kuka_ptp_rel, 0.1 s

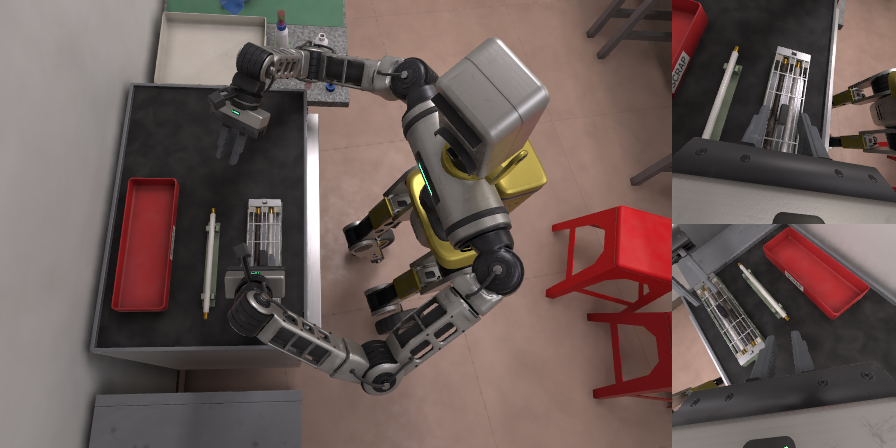R joints 49 44 -18 114 -105 94 -1, 482 -198 152, 47 48 -74, 71 -70 0, 21. L joints 64 21 -41 82 -87 99 -52, 476 34 97, -19 -63 -75, -96 28 1, 40. Torso joints 437. Base. Camera 486 307 1058, -19 -30 -94, -95 30 9

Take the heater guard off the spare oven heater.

L: PTP_REL {A1 -1.10, A2 -0.16, A3 -0.66, A4 0.18, A5 -0.57, A6 -0.84, A7 -0.75}
